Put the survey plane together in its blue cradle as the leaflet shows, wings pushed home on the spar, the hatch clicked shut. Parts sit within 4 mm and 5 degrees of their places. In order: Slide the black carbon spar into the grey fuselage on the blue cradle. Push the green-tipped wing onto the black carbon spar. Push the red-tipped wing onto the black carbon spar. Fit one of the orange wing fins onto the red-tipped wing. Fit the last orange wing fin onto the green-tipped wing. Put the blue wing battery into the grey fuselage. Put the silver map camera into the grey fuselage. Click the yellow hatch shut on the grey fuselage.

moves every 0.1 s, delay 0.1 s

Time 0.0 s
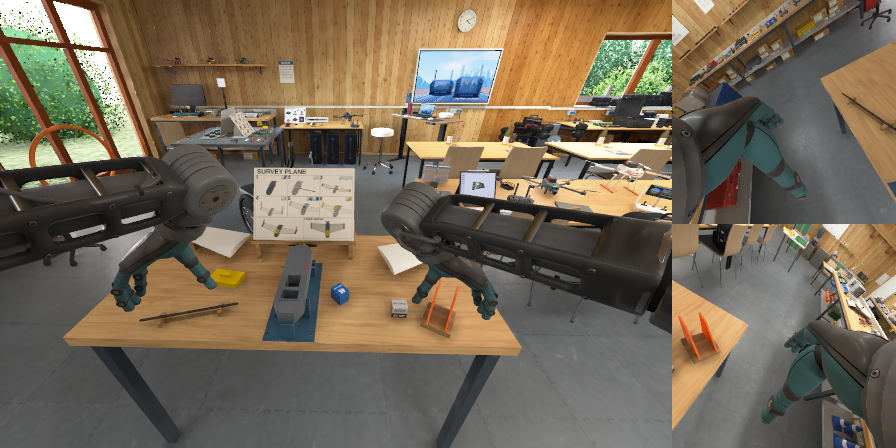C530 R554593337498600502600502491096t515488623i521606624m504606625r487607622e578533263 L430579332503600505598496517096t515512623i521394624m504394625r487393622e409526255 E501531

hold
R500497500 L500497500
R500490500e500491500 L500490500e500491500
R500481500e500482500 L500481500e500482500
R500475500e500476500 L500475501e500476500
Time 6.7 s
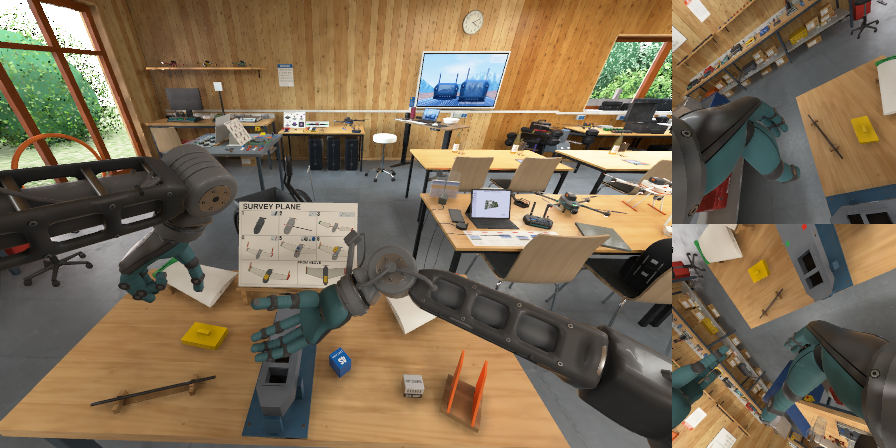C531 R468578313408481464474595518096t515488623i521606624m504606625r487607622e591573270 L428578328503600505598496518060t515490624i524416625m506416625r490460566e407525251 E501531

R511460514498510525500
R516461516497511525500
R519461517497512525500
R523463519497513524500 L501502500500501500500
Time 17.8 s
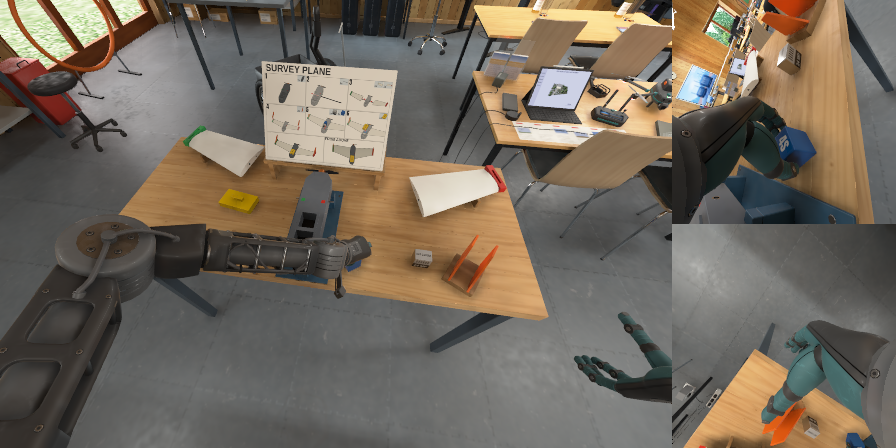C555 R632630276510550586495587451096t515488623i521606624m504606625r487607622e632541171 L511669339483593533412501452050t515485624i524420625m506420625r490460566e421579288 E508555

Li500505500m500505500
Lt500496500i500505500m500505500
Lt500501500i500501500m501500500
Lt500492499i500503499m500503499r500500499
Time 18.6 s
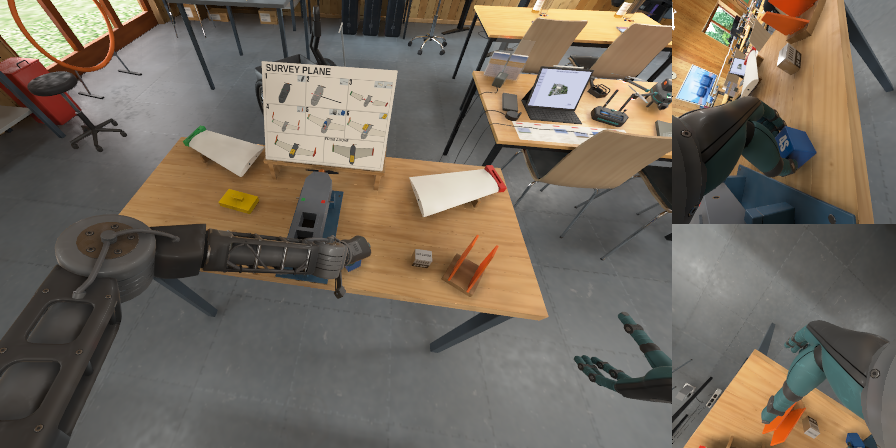C555 R632630276510550586495587451096t515488623i521606624m504606625r487607622e632541171 L511669339483593533412501452039t515480624i524426625m506426625r490460563e421579288 E508555

hold
Lt501479495m500511497r500499497
Lr500499497
hold
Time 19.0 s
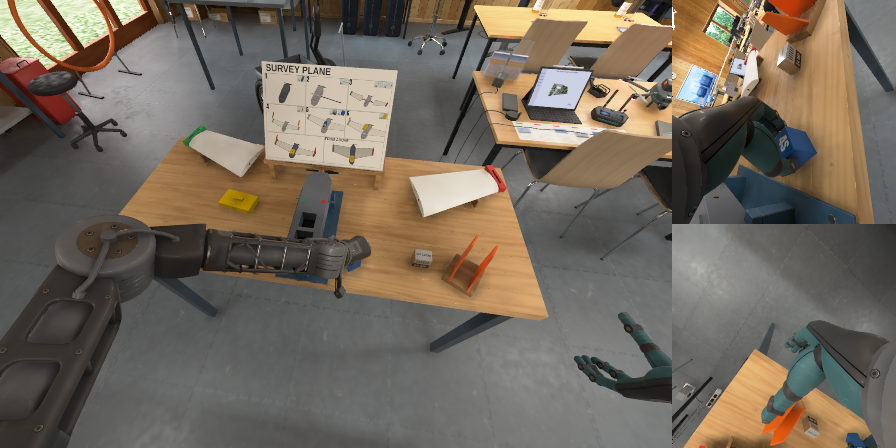C555 R632630276510550586495587451096t515488623i521606624m504606625r487607622e632540171 L511669339483593533412501452039t515480624i524427626m506427625r490459560e421579288 E508555

L500499500r500499497
L500493500
L500485500e499488501
Re501503499 L502475500500503500500r500499499e498479501
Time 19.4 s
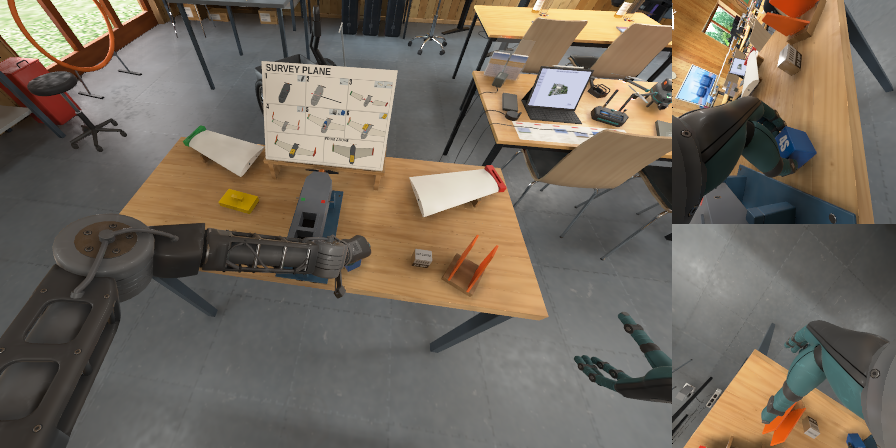C555 R632630276510550586495587451096t515488623i521606624m504606625r487607622e632540171 L510667339483593533412501452039t515480624i524427626m506426625r490458556e421579288 E508555

L503468499500506501500e496473501
Re500503498 L505466497500511501500e496471500
L507468496500515500500e496471499
L507478497500514500500e499477499
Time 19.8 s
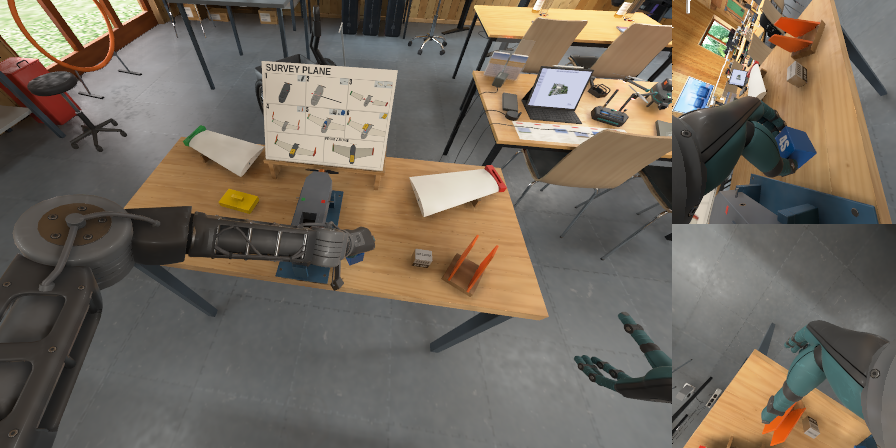C555 R632630276510550586495587451096t515488623i521606624m504606625r487607622e632541171 L512655338486593534407500462039t515480624i524427626m506426625r490457556e420569289 E508555

L505488497500510500500e501483499
R500500500 L504496497500507500500
L503498498500507500500
L504499498499509500500
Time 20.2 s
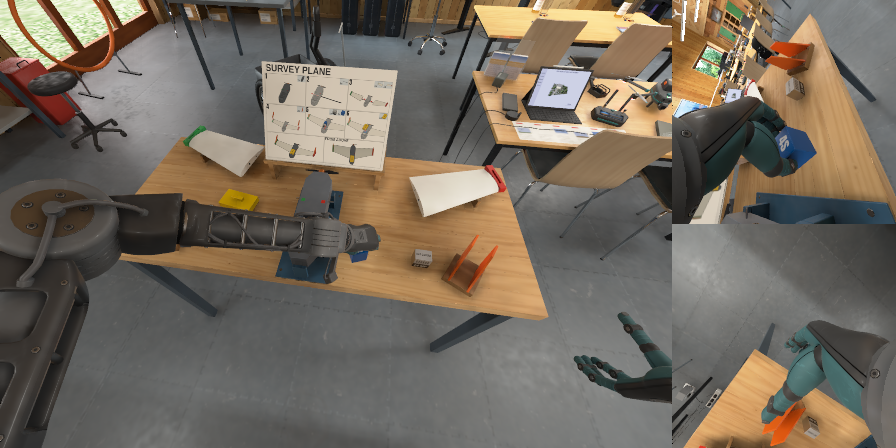C555 R632630276510550586495587451096t515488623i521606624m504606625r487607622e632541171 L514651337491593536403500476039t515480624i524427626m506426625r490457556e420562288 E508555

L505500498500511500500e504494500
L505501497500510500500e501499500
L503503498500507500500e501505501
L504508498500508500500e501509501
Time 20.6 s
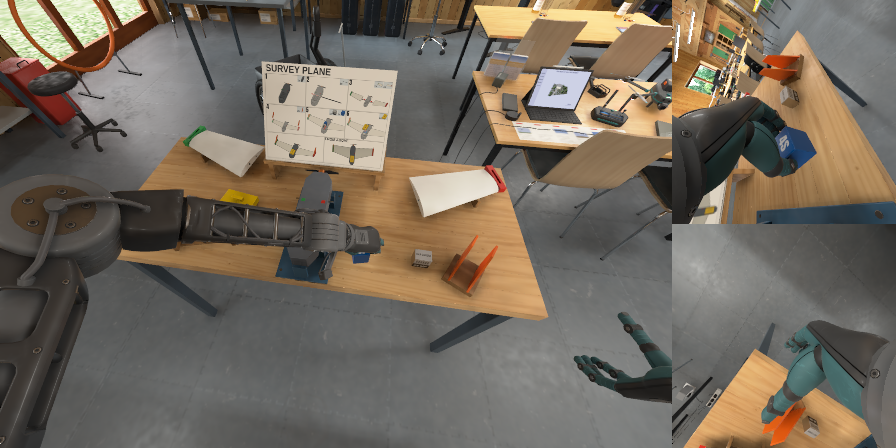C555 R632630276510550586495587451096t515488623i521606624m504606625r487607622e632541171 L516651336496593537401500489039t515480624i524427626m506426625r490457556e421560289 E508555

L505515497500511500500e503516502
L506525496500512500500
L506530497500512500500
L505529498500510500500
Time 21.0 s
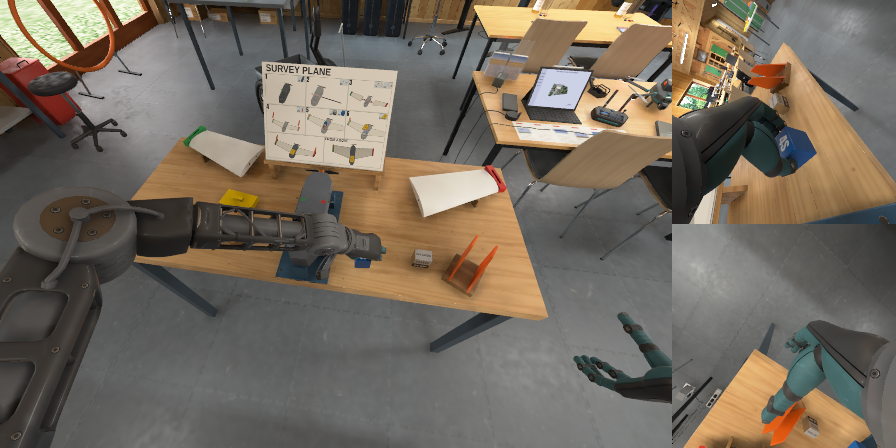C555 R632631276510550586495587451096t515488623i521606624m504606625r487607622e632541171 L519659335501593537400500503039t515480624i524427626m506426625r490457556e423566289 E508555

L504521498500508500500
L501511499
hold
hold
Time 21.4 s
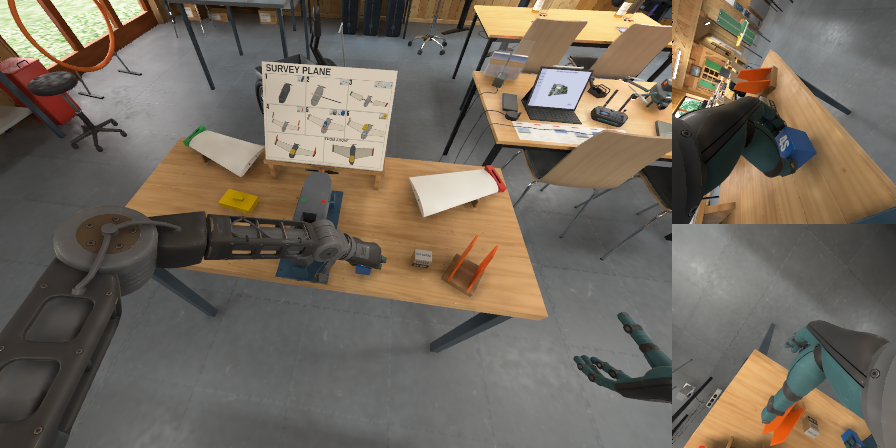C555 R632631276510550586495587451096t515488623i521606624m504606625r487607622e632541171 L520666334505593537401500512039t515480624i524427626m506426625r490457556e424575289 E508555

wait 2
L500501500
L500503500
L501504500t502478495
L501504500
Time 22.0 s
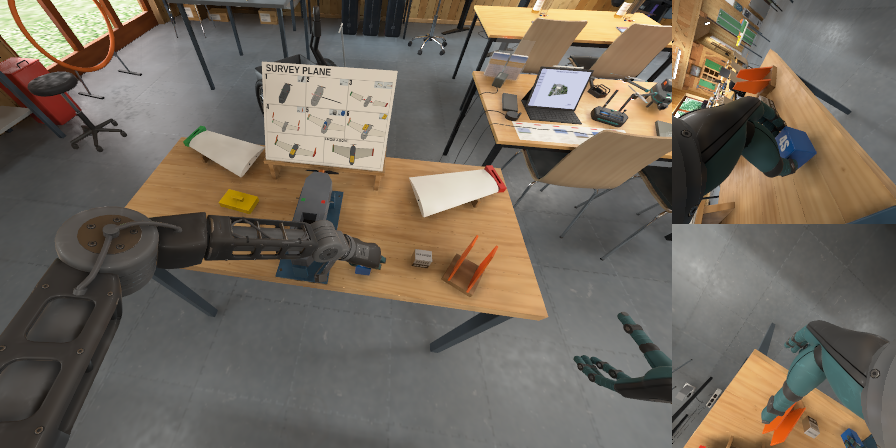C555 R632631276510550586495587451096t515488623i521606624m504606625r487607622e632541171 L520667334505593537401500512039t515480624i524427626m506426625r490457556e424576289 E508555

L500504500
L499505501
L500505501
L500505500
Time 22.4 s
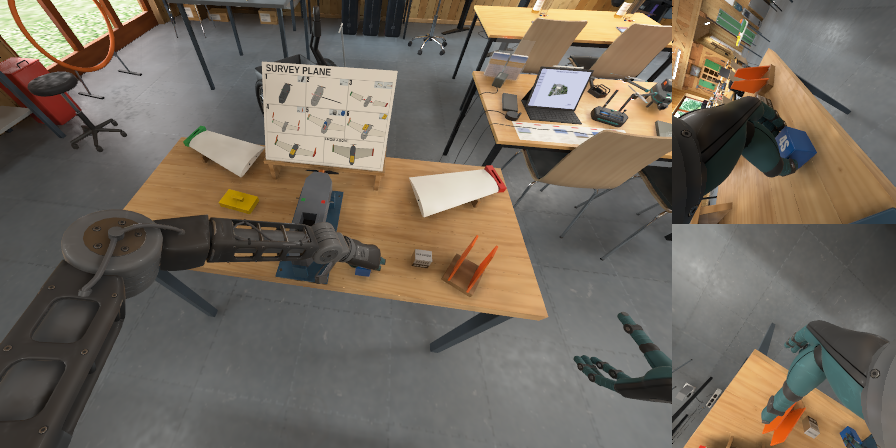C555 R632631276510550586495587451096t515488623i521606624m504606625r487607622e632541171 L520669334505593537401500512039t516480624i524427626m506427625r490457556e424577289 E508555

L500499499
hold
hold
L500500500
